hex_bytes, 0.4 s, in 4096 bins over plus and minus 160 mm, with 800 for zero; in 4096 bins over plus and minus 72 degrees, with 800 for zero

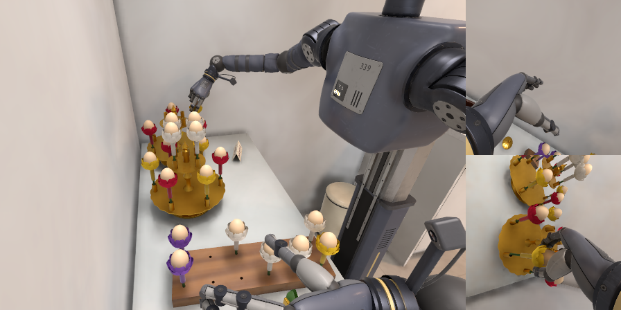R -155 466 1138, -41 90 13, -26 2 -96, 41, tips 15 18 125, 23 73 125, 6 75 125, -10 41 59, -22 40 53. L 24 284 197, -74 16 65, 67 10 74, 96, tips 15 12 123, 21 -106 124, 4 -106 125, -13 -107 122, -28 -104 102. Base. Camera 691, 2 53 85, 100 -3 0

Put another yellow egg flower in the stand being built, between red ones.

7FB80580A800800800BA780E8187FF8037EE7F88017F37F7800800800800800800800800800800800800000800800800800800800800800800800800800800800800800800800
